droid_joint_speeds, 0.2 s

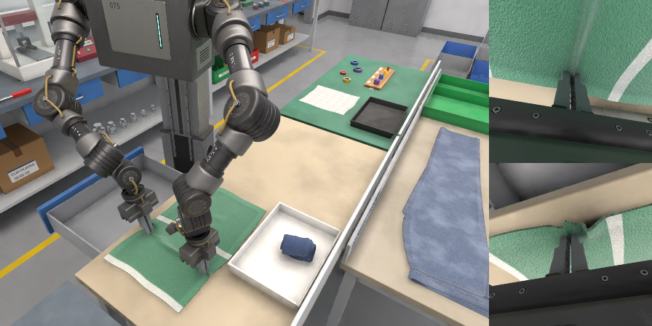R joints 53 -12 -93 57 -56 -30 73, 429 136 867, 7 24 -97, -96 30 0, 5. L joints 74 34 -127 78 -45 -9 -150, 502 365 866, 3 9 -100, -96 29 0, 4. Torso joints 945. Base. Camera 1010 636 1692, -75 -24 -61, -33 94 3

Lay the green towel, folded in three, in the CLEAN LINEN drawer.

[0.27, 0.14, 0.39, 0.76, -0.74, -0.26, 0.65, 0.94, 0.51, 0.26, 0.08, 0.72, -0.44, -0.10, 0.28, 1.00, 0.001, 0.000, 0.000, 0.00]
